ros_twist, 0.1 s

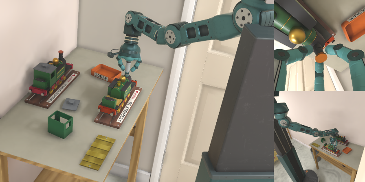R 548 283 138, 27 -5 -96, 94 -19 28, 29, tips 0 -23 153, 19 11 153, -20 12 153. Base. Camera -1016 559 1013, 83 -18 -52, -13 -98 12

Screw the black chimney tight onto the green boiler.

twist: {linear: {x: -0.006, y: -0.003, z: -0.004}, angular: {x: 0.04, y: -0.03, z: 2.11}}
gripper: {position: 0.029}
thumb: {thumb_x: 0.000, thumb_y: 0.000, thumb_z: 0.000}
index: {index_x: 0.000, index_y: 0.000, index_z: 0.000}
middle: {middle_x: 0.000, middle_y: 0.000, middle_z: 0.000}
cmd_vel: {linear: {x: 0.000, y: 0.000}, angular: {z: 0.00}}
